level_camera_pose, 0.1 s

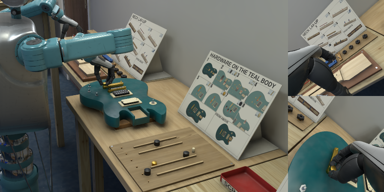R -171 668 1617, 0 100 0, 96 0 27, 9, tips 14 34 124, 23 58 125, 6 58 125. L -365 564 1928, 0 100 0, -85 0 -53, 96, tips 15 12 123, 21 -106 124, 4 -106 125. Base. Camera 1612, 1 41 91, 100 -1 0
R457667654500600500596500527009t500500500i500500500m500500500 L409641732500600500415500447096t500500500i500500500m500500500 B500500500

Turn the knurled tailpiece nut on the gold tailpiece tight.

R457667654499600500596501528009t500499500i500501500m500501500
